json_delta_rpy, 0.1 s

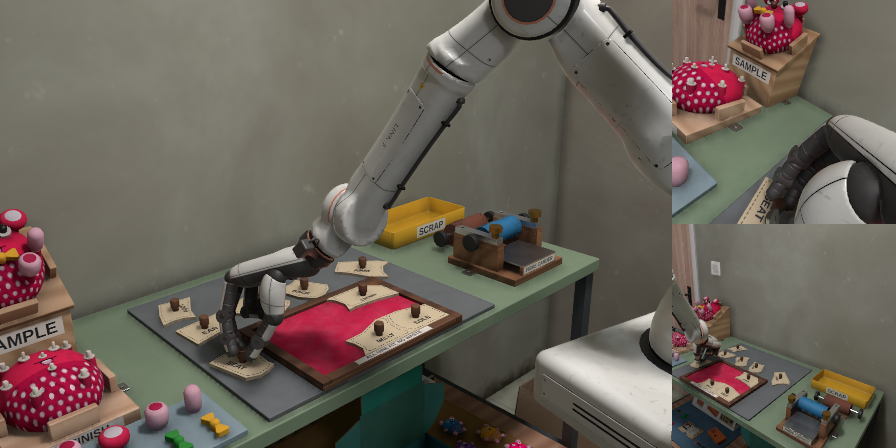R 557 457 844, -9 33 -94, 84 54 11, 7, tips 21 52 176, 33 80 178, 8 80 177, -14 57 89, -30 56 81. Camera -414 760 1416, 84 -42 -34, -46 -89 -4

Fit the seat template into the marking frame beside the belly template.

{"arm": {"position": {"x": -1.2, "y": -0.2, "z": 9.0}, "rotation": {"roll": 0.4, "pitch": 0.2, "yaw": 0.5}, "grip": 0.00, "ring": {"ring_x": 0.0, "ring_y": -0.1, "ring_z": -0.9}}}
